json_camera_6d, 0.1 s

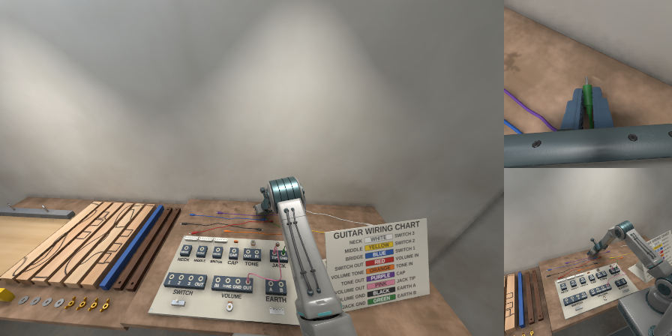R 35 247 1035, -35 32 88, 86 -27 44, 11. Base. Camera 770, 0 -85 -53
{"arm": {"position": [0.035, 0.247, 1.035], "rotation": [-0.379, -0.909, 0.176, 0.857, -0.272, 0.439], "gripper": 0.011}, "base": [0.000, 0.000, 0.000]}

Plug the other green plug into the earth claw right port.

{"arm": {"position": [0.036, 0.243, 1.030], "rotation": [-0.388, -0.902, 0.188, 0.857, -0.278, 0.435], "gripper": 0.000}, "base": [0.000, 0.000, 0.000]}
